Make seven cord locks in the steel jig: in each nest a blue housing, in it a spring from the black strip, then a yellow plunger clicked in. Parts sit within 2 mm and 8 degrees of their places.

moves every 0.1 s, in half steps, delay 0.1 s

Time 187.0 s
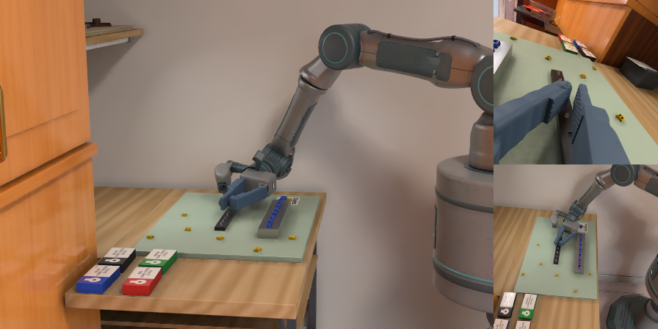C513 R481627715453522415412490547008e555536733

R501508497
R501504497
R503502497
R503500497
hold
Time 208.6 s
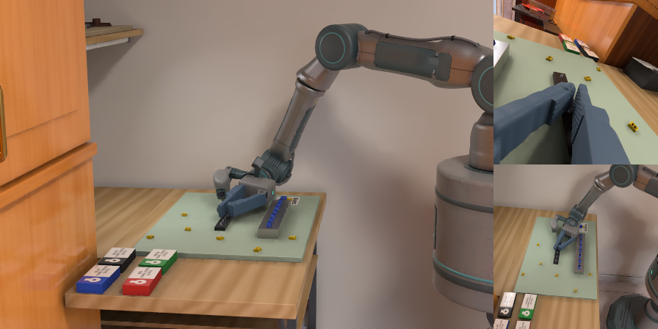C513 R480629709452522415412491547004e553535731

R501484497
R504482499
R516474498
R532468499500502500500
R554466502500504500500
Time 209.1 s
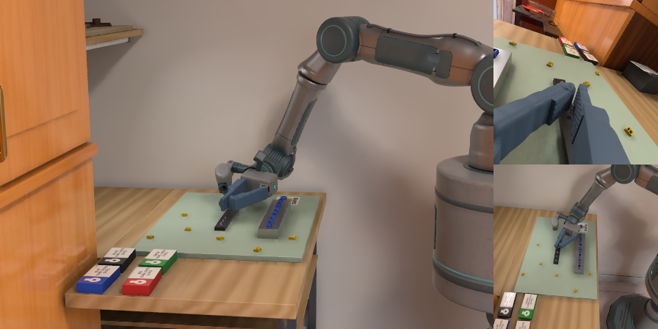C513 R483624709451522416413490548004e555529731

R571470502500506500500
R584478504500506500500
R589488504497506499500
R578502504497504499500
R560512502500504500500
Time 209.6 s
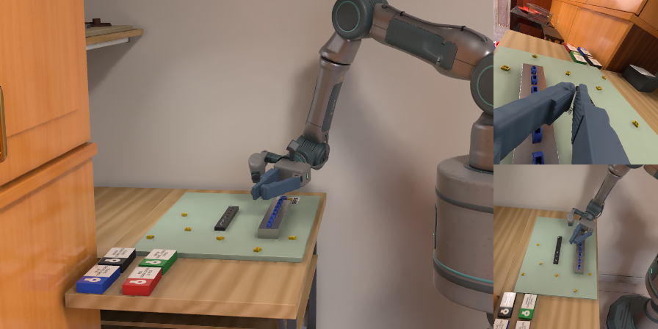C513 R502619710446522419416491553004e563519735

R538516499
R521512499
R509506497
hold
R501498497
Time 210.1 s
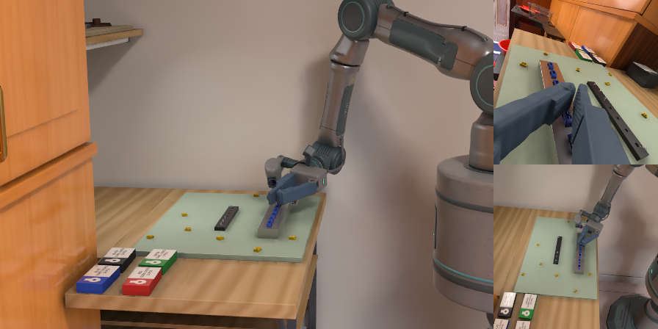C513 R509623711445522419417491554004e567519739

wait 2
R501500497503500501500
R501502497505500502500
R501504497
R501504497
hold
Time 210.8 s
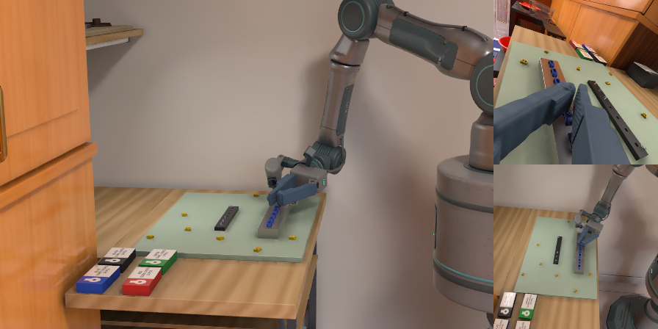C513 R509624711445523420417489554004e567519739

hold
hold
R499500498
R499502498
hold
hold
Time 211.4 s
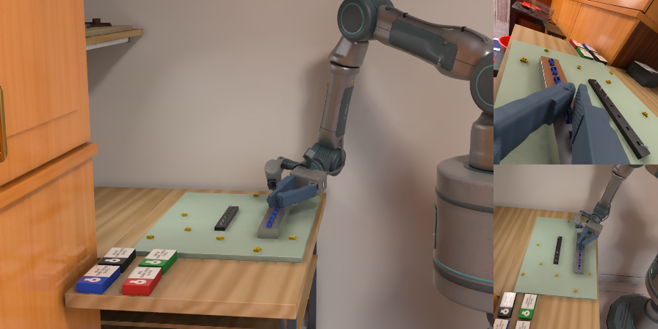C513 R509624711445523420417489554004e567520739

R501500497
hold
hold
R501498497500500500503
hold
hold
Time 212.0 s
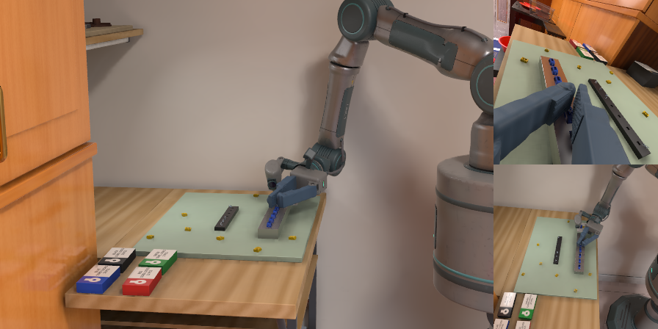C513 R509624711445523420417489554004e567520739

R499496498
R499492498
R499484498
R499480496
R485478493
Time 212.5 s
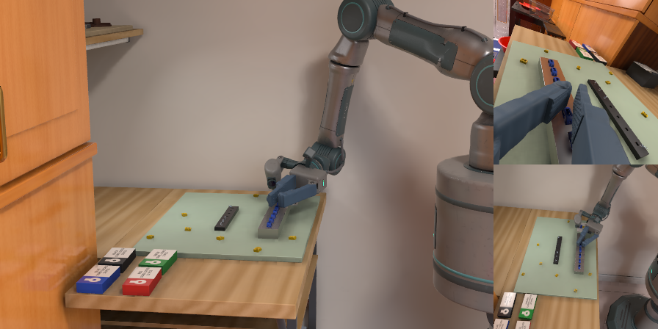C513 R509623711445523420417489554008e567518739

R466478487499500498500
R440484481497500497500
R422494477497500497500
R412508474497500497500
R413518476497500497500
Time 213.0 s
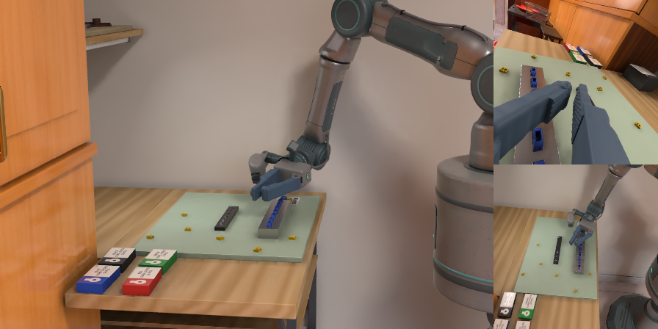C513 R494620707446523419416492554008e559520732

R427524480497502497500
R445526484
R467522491499502498500
R483516493
R495508498
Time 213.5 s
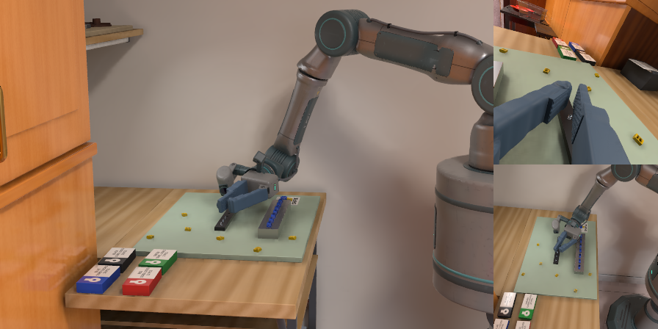C513 R479626703446522419416495554008e552529727

hold
hold
hold
R500502500
R500508500
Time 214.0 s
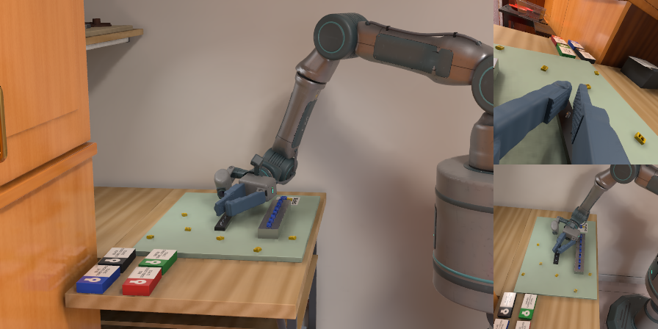C513 R478627703446522419416495554008e552530727

R501510497
R503506497
hold
R504500499
R503498497500500500503
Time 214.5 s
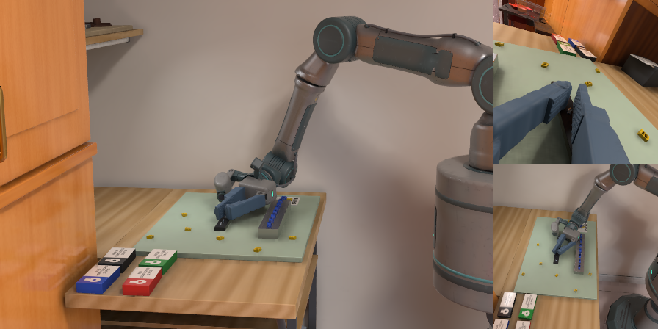C513 R478629703446522419416495555008e551532728

R503498497500500500503
R501498497500500500503
R502500499500500500497
R502502499
hold
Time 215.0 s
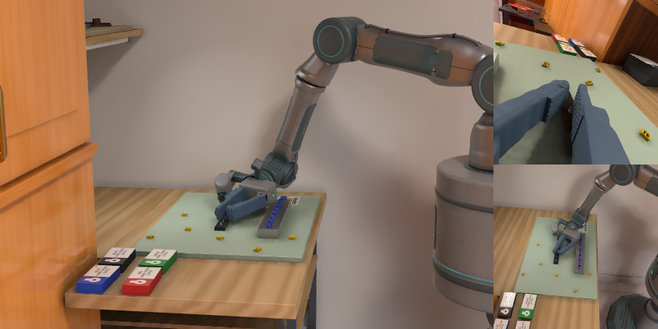C513 R479629703446522419416496554006e551532728

hold
hold
hold
R500498500
R500496500
hold
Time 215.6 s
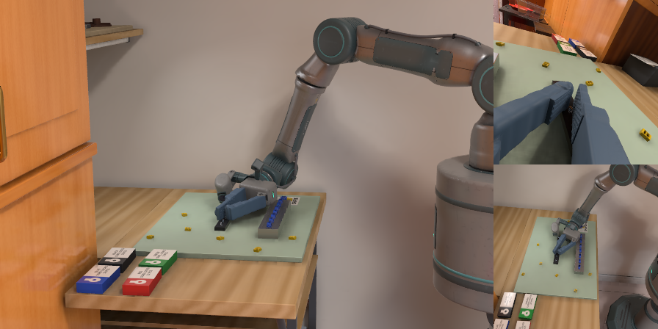C513 R479629703446522419416496554006e551532728

R499500498
hold
hold
R501500497500500500494
hold
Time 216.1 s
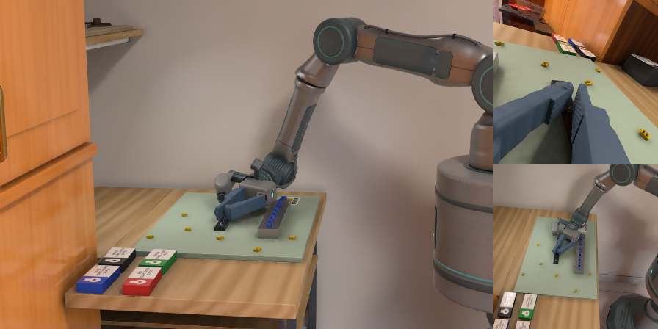C513 R478629703446522419416496554006e551532728

hold
hold
hold
hold
hold
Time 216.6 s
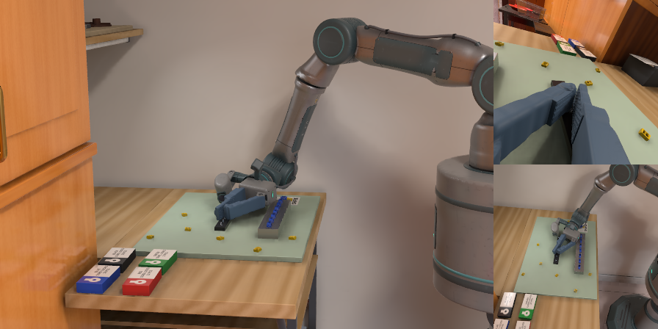C513 R478629703446522419416496555002e551532728

hold
R501498497
R501496497
R501492497
R501488497
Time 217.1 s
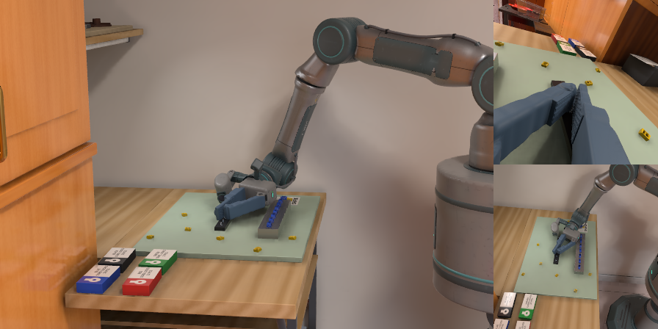C513 R478629703446522419416496555002e551532728

R502484499
R504482499
R516474498
R531468497501500502500
R554466497503500503500
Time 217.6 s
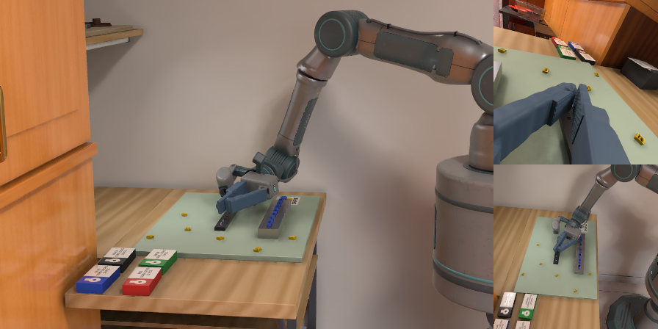C513 R480624703446522419416495555002e552528728

R571470498504500505500
R586478497502498506500
R590488495501498504500
R579502495501498504500
R560510495501498504500
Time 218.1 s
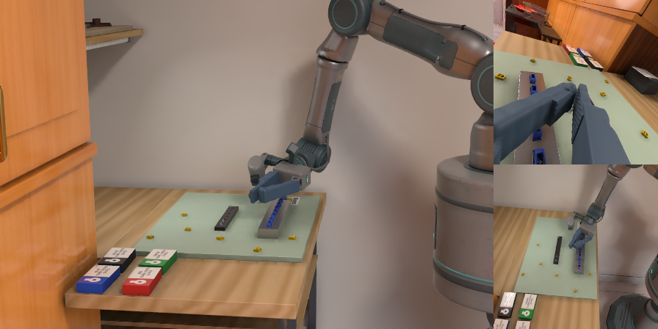C513 R500619703444522420417491555002e560516732

R539516497
R522512496
R510506498
hold
hold
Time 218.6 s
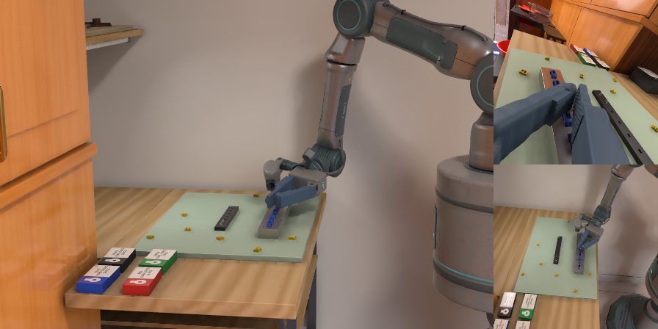C513 R508622703445522420417490555002e564518736

hold
R499500498
R499504498
R501506497
R501504497499500498500
hold
R501498497500500500500
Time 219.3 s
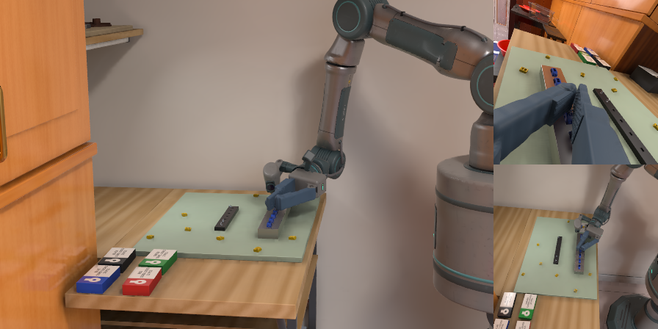C513 R508624703445522420417490554002e563519736

hold
hold
R501500497
R501502497
R499502498
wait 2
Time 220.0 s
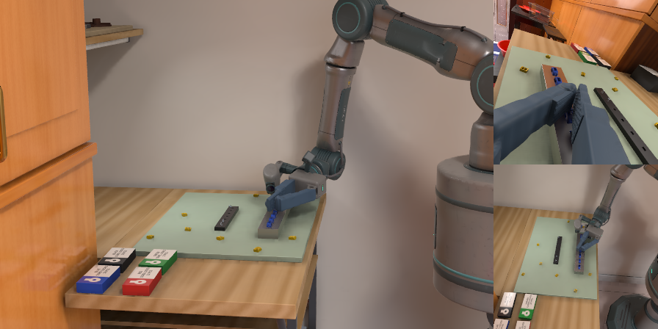C513 R508624703445521419417490554002e563519736

R501500497500500500509
hold
R499500498500500500510
R499500498500500500503
hold
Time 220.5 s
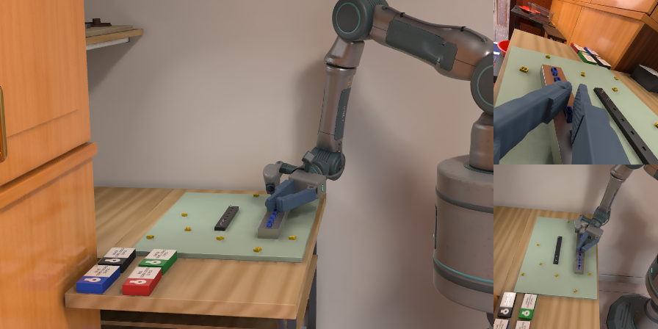C513 R508625703445521419417491554016e563520736

R501494497
R501490497
R501484497
R499480496
R483478495
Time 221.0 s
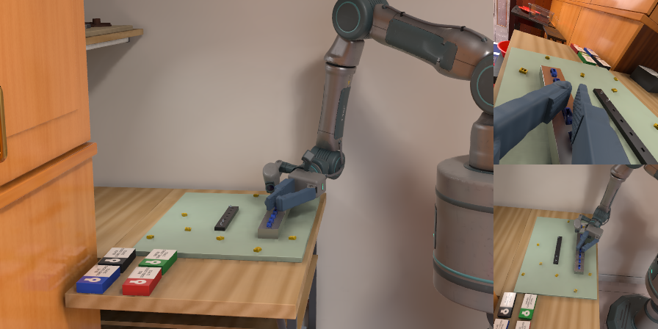C513 R507623703445521419417491555008e563518735

R465478491
R440482488
R424492483499500498500
R412506481499500496500
R413518482
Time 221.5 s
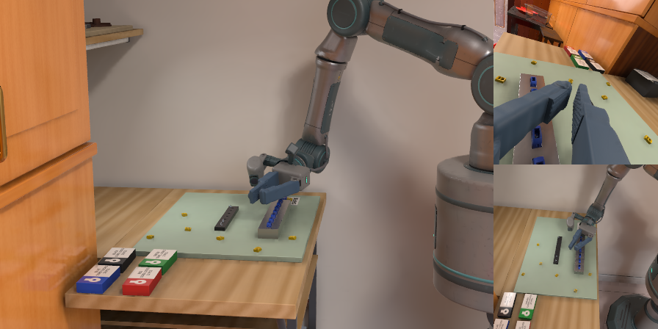C513 R496619700445521419416491554008e559517730

R426526484501502497500
R445528488
R468522493
R484516497500502500500
R495506498
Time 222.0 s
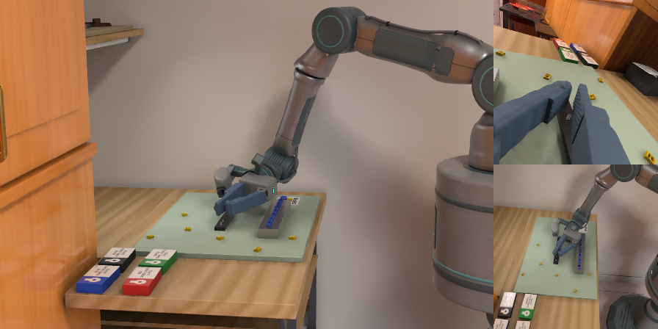C513 R478626697446523419416493554008e550528724

R499502498
hold
hold
R502504499
R504508499
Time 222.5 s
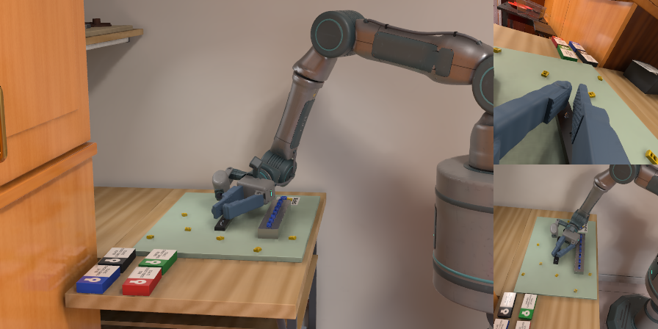C513 R477627697445523419416493555008e550528724

R504508499
R502504499
R501502497
R503500497
R503498497499500498503
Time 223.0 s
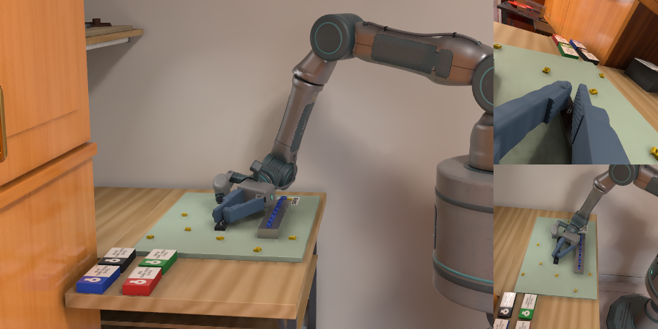C513 R478629697445523419416493555008e550530724

R502498499499500498503
R502498499500500500503
R502500499501500502496
R501500497
R501500497500500500500
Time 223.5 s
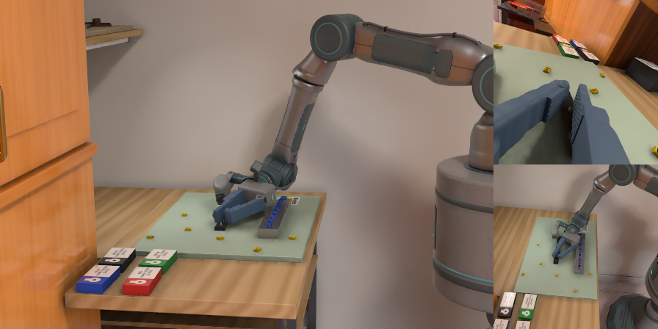C513 R478629697445522419416493555011e550530725

hold
hold
hold
hold
hold
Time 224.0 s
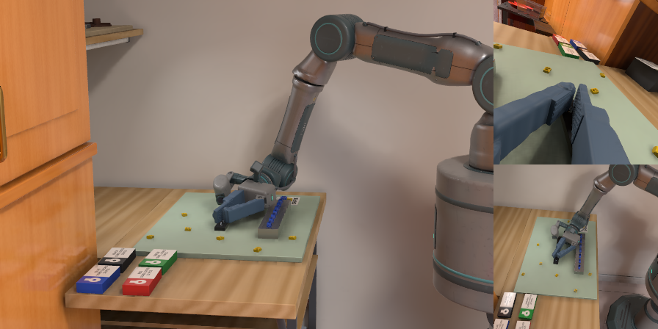C513 R478629697445522419416494555004e549530724

R500498500
R500496500
hold
R501500497
hold
hold
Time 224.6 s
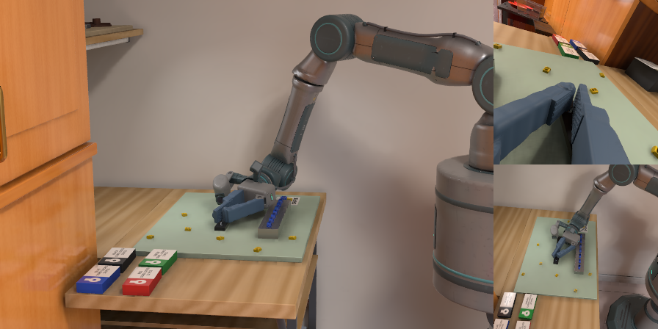C513 R478629697445522419416494555004e549530725

hold
hold
hold
hold
hold
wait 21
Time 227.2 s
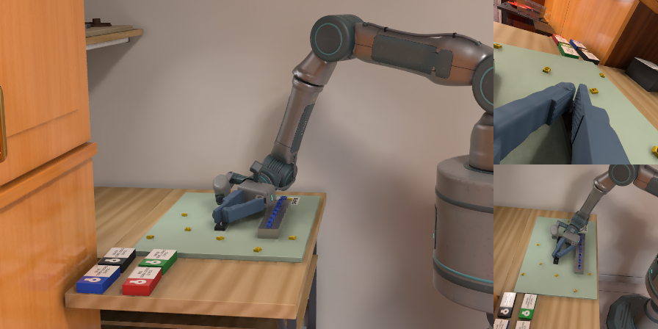C513 R478629697445522419416494555004e549530725

hold
hold
hold
hold
hold
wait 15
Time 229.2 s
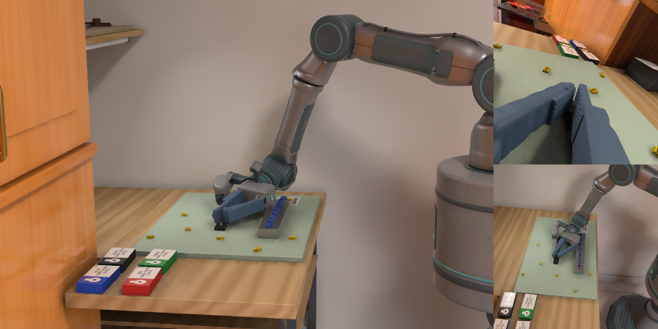C513 R478629697445522419416494555004e549530725

hold
hold
hold
hold
hold
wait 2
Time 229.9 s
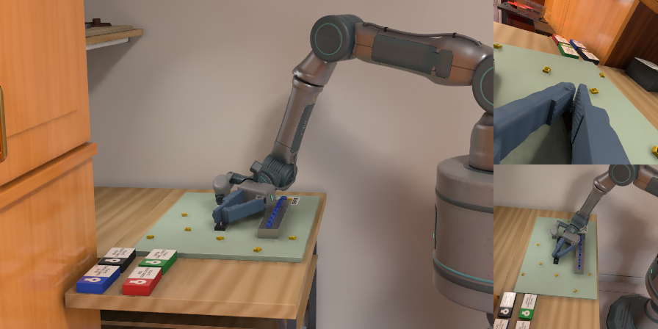C513 R478629697445522419416494555004e549530725

hold
hold
hold
R502498499
R502496499
R502492499
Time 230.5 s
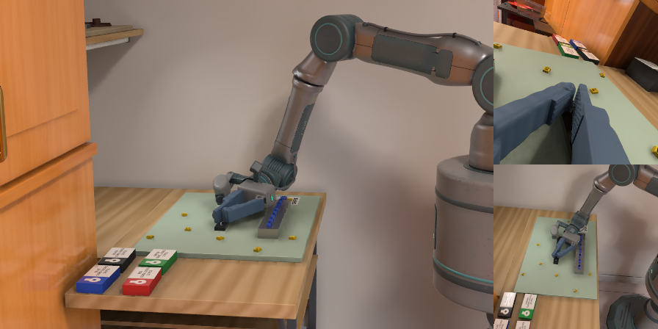C513 R478629697445522419416494555004e550530725

R501488497
R501484497
R504480499
R516474496
R532468495
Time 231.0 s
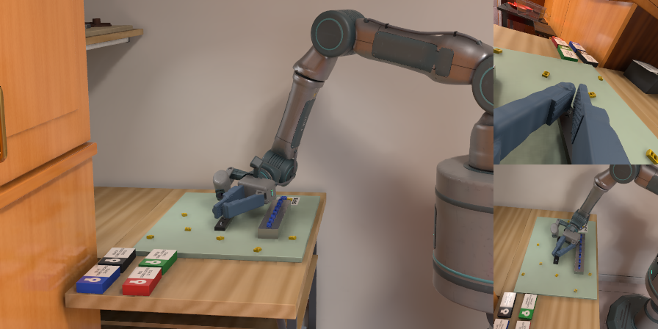C513 R479625697445523419417494555004e550526724

R553466494501500502500
R571468491
R584478491501498504500
R588490490
R578502491501498502500
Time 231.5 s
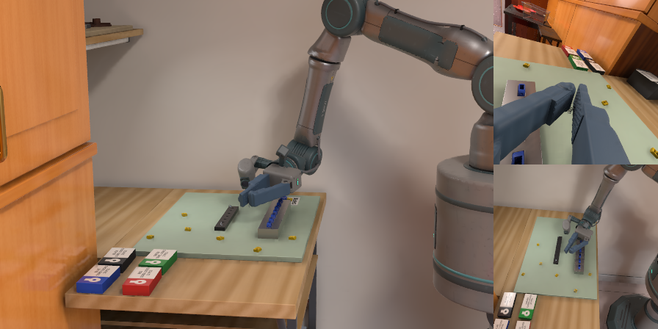C513 R495619695445522420417491555004e556516727

R561512491501498502500
R538514493
R520514497
R510506498
hold
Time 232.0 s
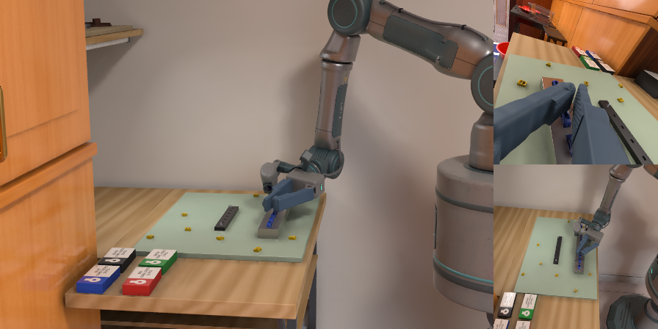C513 R506622694445522419417491554004e560516731

R501498497
hold
hold
R501500497503500503500
R501504497506502504500
R501504497
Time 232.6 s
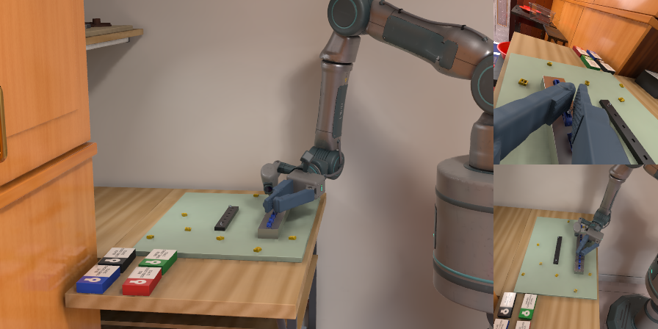C513 R507623694445522420417489554004e560516731

R501504497
hold
hold
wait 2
R501496497
R501492497
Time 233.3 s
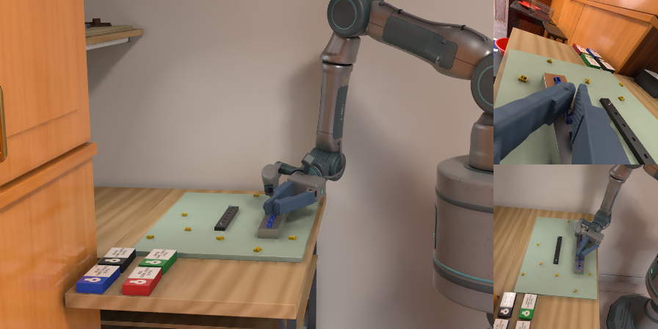C513 R507624694444523420417488555004e560517731

R501490497
hold
hold
hold
R500500500
R500502500500498500500
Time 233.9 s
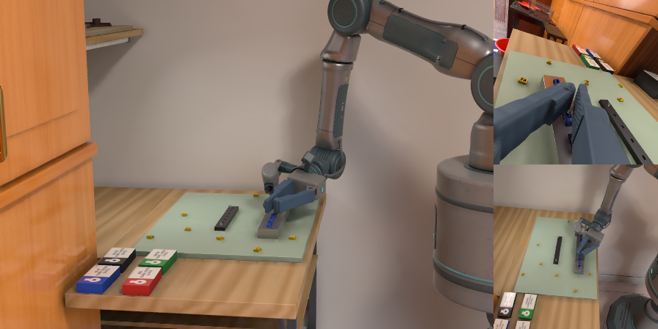C513 R507623694444523420417488555004e560516731

R502502499
R501502497
hold
hold
hold
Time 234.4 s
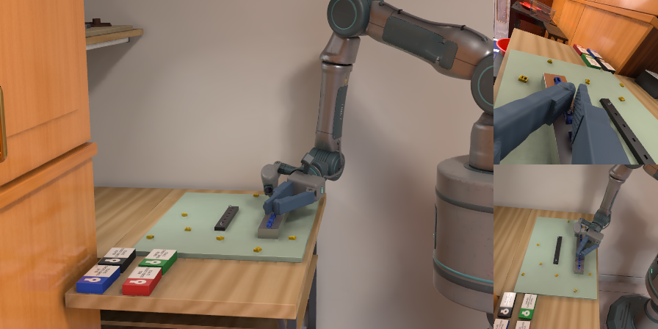C513 R506624694445523420417488554004e560517731

R502500499
R502502499
R501502497
hold
hold
R499500498
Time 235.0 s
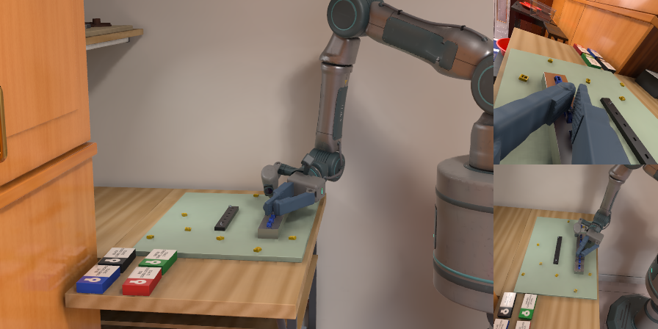C513 R507624694445523420417488554004e560517731

hold
R499500498501500502503
hold
hold
R501496497
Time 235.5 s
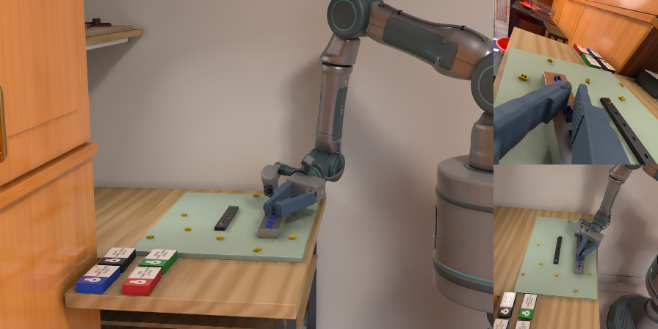C513 R506625694445523420417487554008e560518732

R501490497
R501484497
R497480499
R484478497499500498500
R466478493
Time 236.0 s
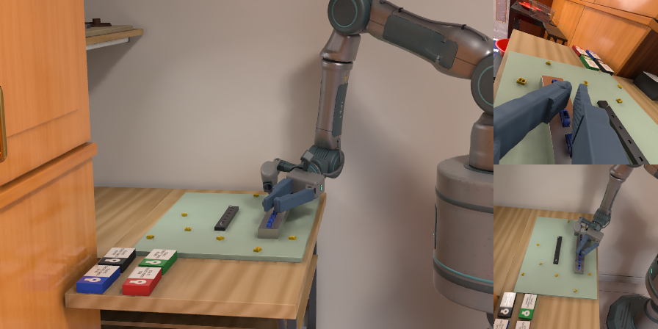C513 R506622694445523420417487554008e560515731

R442484491499500498500
R424492489499500498500
R415506488497500497500
R415518488
R428526490497502499500
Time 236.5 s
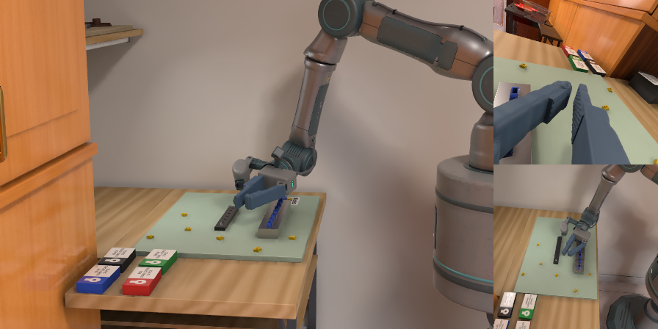C513 R488621692446523419416491553008e554517724

R447526494
R469522496
R484516497500502500500
R495508498
hold
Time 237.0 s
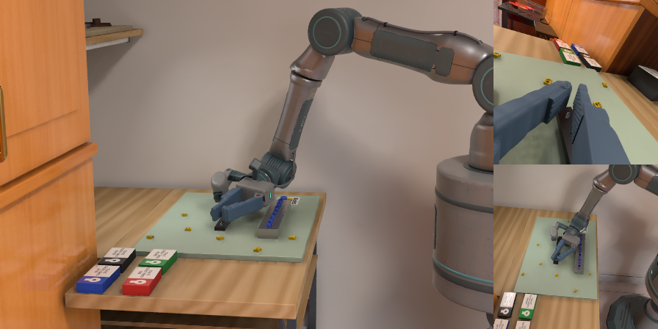C513 R477627691446522419416492554008e548527721

hold
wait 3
R503498501
hold
hold
hold
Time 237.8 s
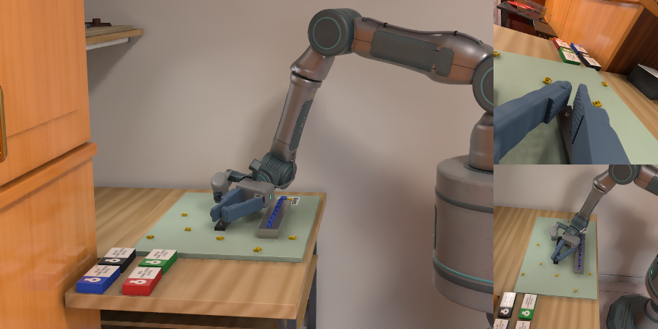C513 R477627691445522419417492554008e548527721

R499502498
R499508498
R501508497
R503506497
hold
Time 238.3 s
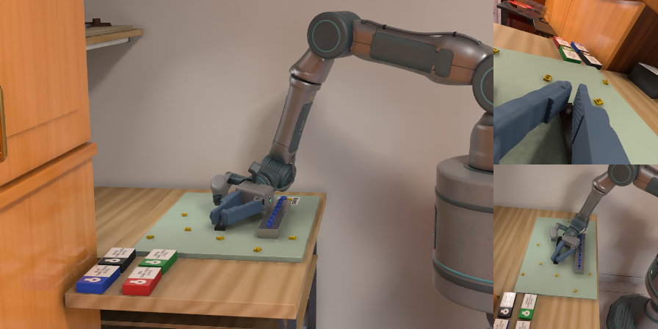C513 R477629691445522419416492554008e548529721

hold
R502498499500500500503
R502498499500500500503
hold
R502500499500500500497
